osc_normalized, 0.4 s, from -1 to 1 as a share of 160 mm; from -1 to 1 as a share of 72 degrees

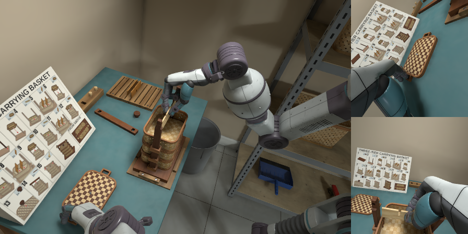R 596 -130 251, 11 33 -94, 97 -26 3, 0, tips 21 49 153, 25 68 155, 9 56 79. L 710 258 25, 19 28 -94, -84 54 -1, 119, tips 21 17 150, 29 -133 152, 5 -134 153. Base. Camera 487 456 795, 10 -71 -69, -95 -28 15

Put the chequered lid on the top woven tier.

[0.000, 0.000, 0.000, 0.000, 0.000, 0.000, 1.00, 0.000, 0.000, 0.000, 0.000, 0.000, 0.000, 0.000, 0.000, 0.000, 0.022, -0.052, 0.015, -0.007, 0.001, 0.011, -1.00, 0.000, 0.000, 0.000, -0.003, -0.010, -0.007, 0.000, 0.000, 0.000, 0.000, 0.000, 0.000]
